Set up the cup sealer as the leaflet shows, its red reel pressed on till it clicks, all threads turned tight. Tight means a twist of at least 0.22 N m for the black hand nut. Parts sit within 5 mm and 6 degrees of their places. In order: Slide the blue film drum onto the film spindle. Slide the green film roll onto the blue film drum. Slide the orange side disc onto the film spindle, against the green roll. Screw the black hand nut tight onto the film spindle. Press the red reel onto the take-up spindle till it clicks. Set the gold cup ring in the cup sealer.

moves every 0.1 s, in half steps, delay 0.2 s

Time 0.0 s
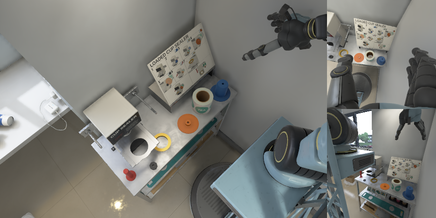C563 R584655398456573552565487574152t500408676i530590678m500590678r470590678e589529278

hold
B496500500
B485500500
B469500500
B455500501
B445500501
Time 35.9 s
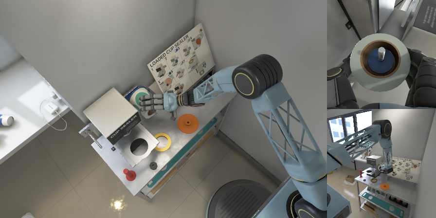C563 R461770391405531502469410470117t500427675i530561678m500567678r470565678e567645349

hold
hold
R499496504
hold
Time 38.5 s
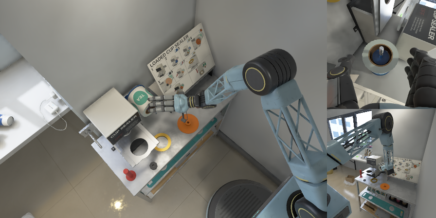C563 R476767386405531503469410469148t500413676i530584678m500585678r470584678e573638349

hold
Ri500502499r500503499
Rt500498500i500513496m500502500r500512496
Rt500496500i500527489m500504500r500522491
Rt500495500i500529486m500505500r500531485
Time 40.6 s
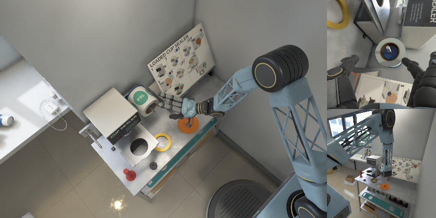C563 R490771382409538515463408509117t500426676i530625657m500567678r470623658e579634348

R534518495469522497500t500509500m500488500
R534518495469524497500t500509500m500488500
R534516495469524497500t500509500m500488500
R531516496469524497500t500509500m500488500
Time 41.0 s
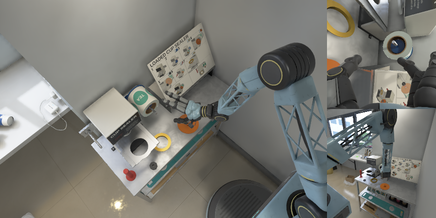C563 R497774381412544520465413535096t500434676i530625657m500554678r470623658e583632349

R531518496469524497500t500509500m500495500
R532520499471524498500t500509500m500495500
R531518496472522496500t500509500m500497500
R530520498470524496500t500510500
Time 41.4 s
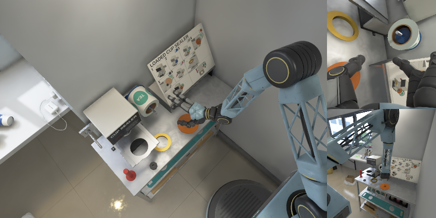C563 R504778380417550525472424559074t500443676i530625657m500541678r470623658e587631350

R528518499469524497500t500511500
R528520499469524497500t500503499i500499501m500494499r500501499
R529520497471524498500t500512498i500495505m500479495r500498501
R530518498471526498500t500502500i500500501m500501500r500502498
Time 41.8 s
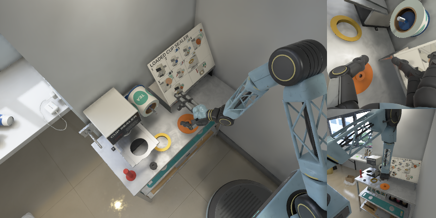C563 R510782380422557528483439577061t500454676i530625657m500538678r470623658e591630350

R527520497469526497500t500502500m500502501
R525520501470524496500t500500501i500502498m500511503r500505496
R525522501472524496500m500505501r500505496
R525522501472526496500i500502498r500503497
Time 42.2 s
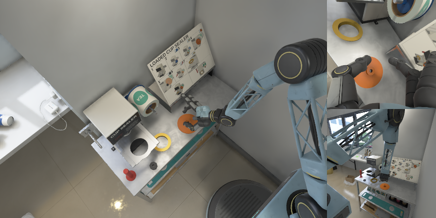C563 R516786379428564528498457590049t500459675i530623658m500532677r470621661e596630352

R523524500472526496500r500501499
R519526500472526496500r500501499
R516528502472524496500r500503497
R514528503472524496500r500503497
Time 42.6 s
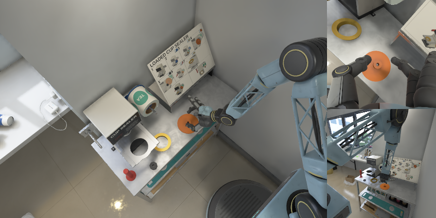C563 R521791379435571527514476596054t500460676i530622659m500537678r470623659e600631354

R512526502475522498500
R508522501482518498500
R504518501486512497500
hold
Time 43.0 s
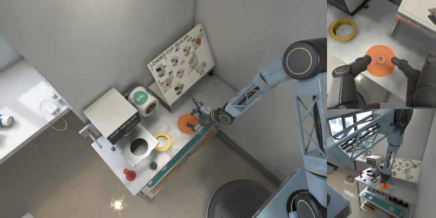C563 R524797380441577523530495595054t500460676i530623659m500537678r470623659e605634357

hold
R501500498500500500500
hold
R500500500
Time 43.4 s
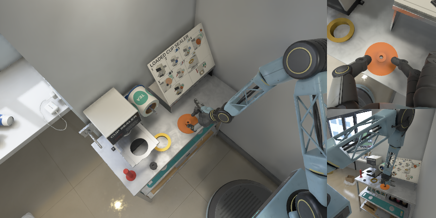C563 R525800380443579521535500594054t500460676i530623659m500537678r470623659e605636358

R497510503t500504500i500502498m500496500r500502498
R492528506t500504499m500494499
R487544506t500514497i500499501m500479495r500499501
R485552507t500502500i500503497m500499500r500503497
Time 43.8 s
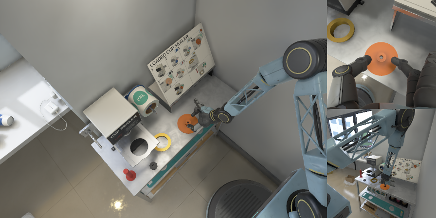C563 R524800380443579521535500594053t500460676i530622659m500537678r470622659e605637358

R485546505r500504496
R488534504r500504496
R495520502i500504496r500504496
hold
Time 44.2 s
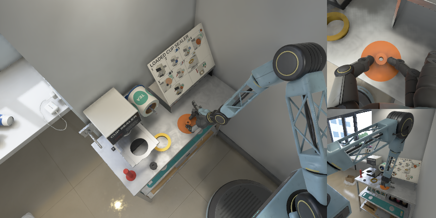C563 R522810381443579521535500594039t500467675i530622660m500529677r470622660e601645363

R500504500r500505496
Ri500503497m500502500
R500504500r500503497
Rt500501500m500499500
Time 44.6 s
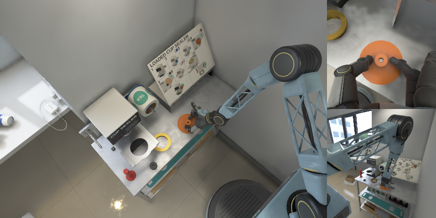C563 R521812381442579521535500594044t500465676i530622660m500532678r470622660e600647364

Rt500505500m500495500
Rt500508500m500492500
Rm500493500
Rt500514496i500502498m500481494r500496503
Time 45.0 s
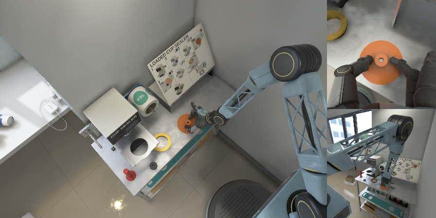C563 R521812381442579521535500594043t500465676i530621660m500532678r470625657e600648364

Rt500526490i500499501m500462483r500493506
Rt500535484i500495504m500450471r500493506
Ri500493506r500492506
Rt500535484i500492506m500450471r500492506
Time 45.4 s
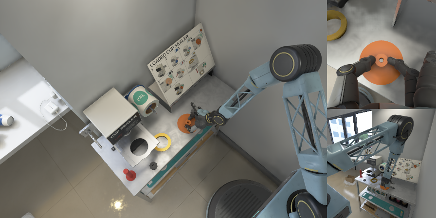C563 R521812382442579521535501594029t500472675i530619662m500525677r470621660e600648364

Ri500493505r500492506
R500502500i500495503r500492506
R499494497502496501500
R497482497506494502500i500501499r500492505e496486492
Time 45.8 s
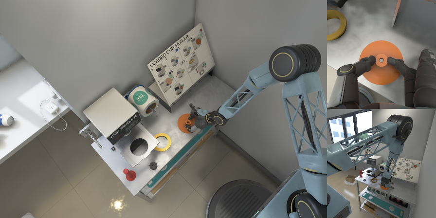C563 R521812382443579522535500594028t500473675i530608670m500525677r470617664e600647363

R494470494511490504500r500492505
R490460492520488505500t500532486i500504497m500452474r500492505
R489456490525484507500t500527489i500504498m500459480r500492505
R486456486530480506500t500529488m500456477r500492505
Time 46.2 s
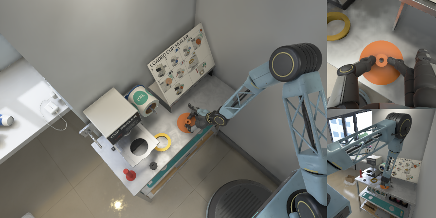C563 R520809381441578523532497595028t500473675i530603673m500525677r470609669e599645362

R482460485533478508500t500532485i500505497m500452472r500492504
R478464486535478508500t500534484m500449470
R476468483533478508500
R478468486534478506500r500497501
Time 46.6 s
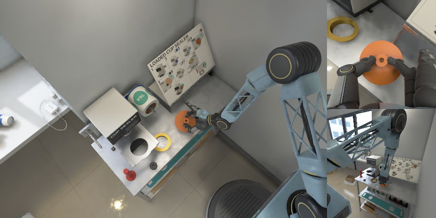C563 R517799379433568530518476595028t500473675i530607671m500525677r470598675e593639357

R476468483536480506500
R476470485535480508500
R476474485535480508500
R475474487536478506500
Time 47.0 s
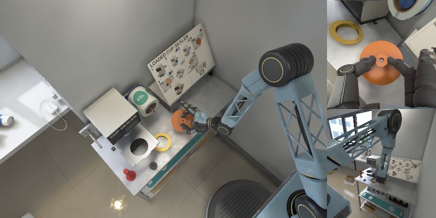C563 R511792375426557535505453588028t500473674i530608671m500525677r470595676e587638355

R474474484534480506500
R471474486533480508500
R473474486535480508500
R474476489536480506500
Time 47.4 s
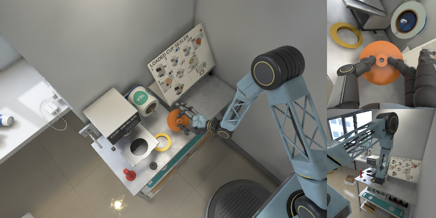C563 R507787373419547536496435576028t500473674i530608671m500525677r470594676e581640353

R472474490536480506500
R470474489536480506500
R471476492535480508500
R471478492535480508500e470518496
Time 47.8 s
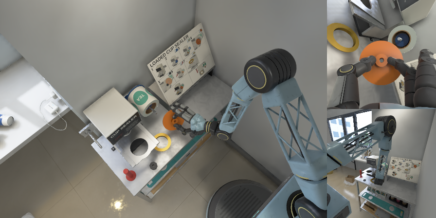C563 R501781370412534533490418557028t500473674i530608671m500525677r470594676e576642353

R470480496535482508500
R467478497536482506500
R466480501535482508500
R466480505535482508500
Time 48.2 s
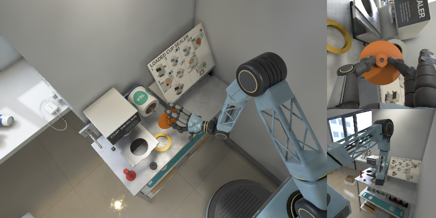C563 R494776369406521527488405530028t500473674i530608671m500525677r470594676e570645352

R468486508533484508500
R469486508531484507500
R474488508525488507500
R482492509518492504500
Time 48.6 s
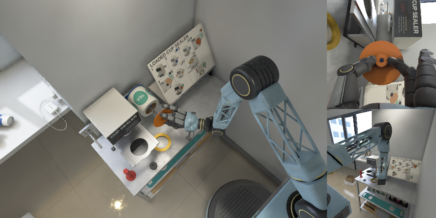C563 R488773369403511520490401508028t500473674i530608671m500525677r470594676e565649351

R490496505509496503500
hold
R500500500
hold
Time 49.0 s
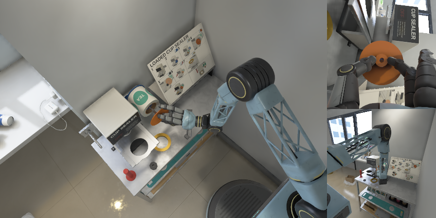C563 R484771370401506514493400493028t500473674i530608671m500525677r470594676e563651351

hold
R494498506498498499500
R485498514
R481498519501498498500
R481498517
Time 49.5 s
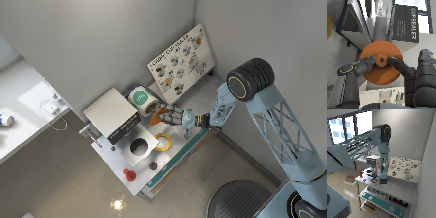C563 R483771371401506514493400494028t500473674i530608671m500525677r470594676e563652351

R484498515
R487498512
R490500509
R493500508
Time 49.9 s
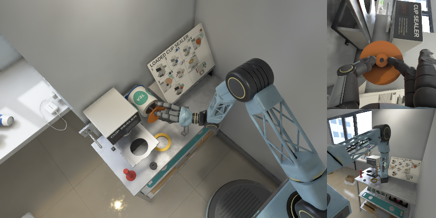C563 R479770374401506513493400493028t500473674i530608671m500525677r470594676e562652351

hold
R497498501
hold
hold
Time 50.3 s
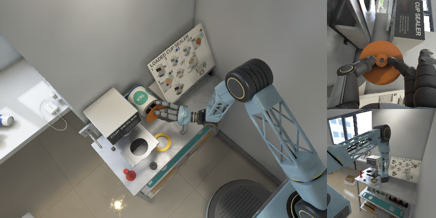C563 R478771376401506513493400493028t500473674i530608671m500525677r470594676e562652351

hold
R489500513
R477500524
R470500532
R470500530
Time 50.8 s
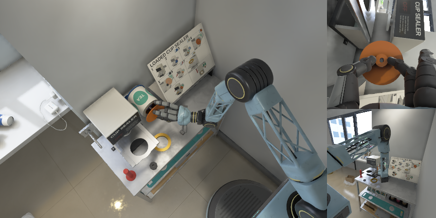C563 R477770377401506513493400494028t500473674i530608671m500525677r470594676e562652351

R479498524
R486498514
R495500507
hold
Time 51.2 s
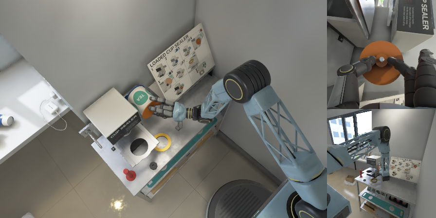C563 R472770382401506513493400493028t500473674i530608671m500525677r470594676e561654351

R499500504500500500500
hold
hold
Rt500518494m500472489
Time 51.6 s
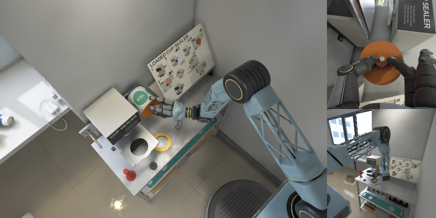C563 R471771383401507513492400494028t500474674i530608671m500525677r470594676e561654351

Rt500499500m500499500
Rm500500501
R497500503501500498500m500501500
Rt500500499
R497500503503502499500t500499500m500501500
Rt500495500i500501499m500505500r500502499
R499498502501500498500t500489501i500508494m500511501r500515492
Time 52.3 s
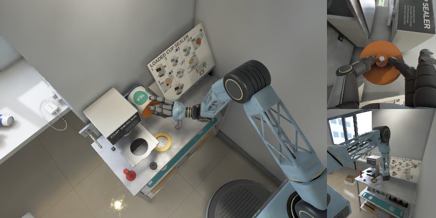C563 R471770383401507512492401493032t500471675i530608671m500527677r470594676e561654351

R512498502t500483501i500511492m500517501r500517491
R529498497500502500500t500480501i500511492m500520501r500517490
R546498491496504501500t500490501i500507495m500512501r500515489
R554496481489508500500t500497500i500505496m500502500r500513490
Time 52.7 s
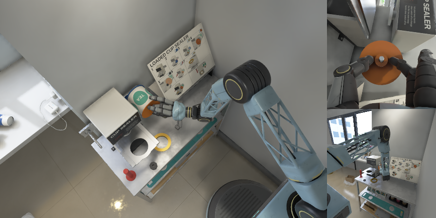C563 R471770383401508512491401492048t500463675i530610669m500535678r470605671e561653350

R550496473483512500500t500502500i500505495m500497500r500510492
R544498465477516500500r500506495
R534500457470520500500i500505496m500498500
R528498452468522501500
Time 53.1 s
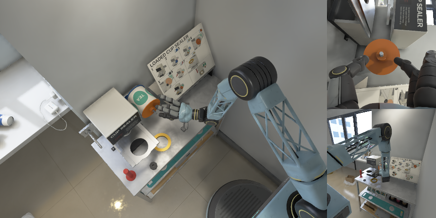C563 R481770380402509517491400500068t500453676i530618663m500545678r470622659e565650351

R521500448468524501500i500505496
R516502448468524501500i500505496
R513502445468524501500i500504496
R511502445470524502500i500503497
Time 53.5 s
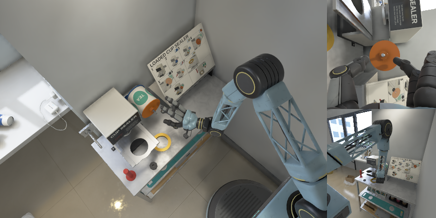C563 R487770371405513530493403522065t500455676i530621660m500543678r470624657e568645350

R507504443470524502500i500503497
R503504444470524502500i500504496
R499506444469526504500
R499506444469526504500
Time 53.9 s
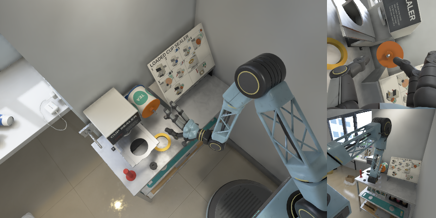C563 R490770360412520542500410544065t500455676i530621660m500543678r470624657e567643348

R496510446469526504500
R494510445469526504500i500505496
R490512445471526504500
R487514447471526504500i500503497
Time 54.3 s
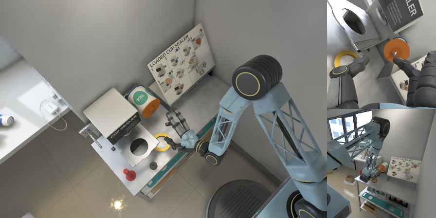C563 R490772351418527551510420560065t500455676i530622660m500543678r470624657e565642347

R486516448471526504500
R486516450471526504500
R483518452471526504500
R479520452471526504500
